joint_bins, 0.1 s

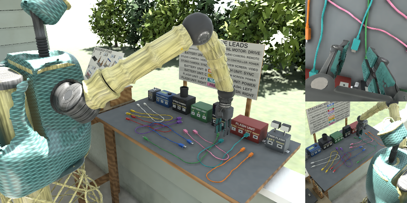R joints 132 33 5 95 -41 -42 14, 755 -465 65, 0 0 -100, 5 100 0, 40. Torso joints 657. Base. Camera -338 -1051 739, 64 67 -38, 71 -70 -2

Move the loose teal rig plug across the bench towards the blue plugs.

128 128 128 128 128 128 127 92 128 128 128 128
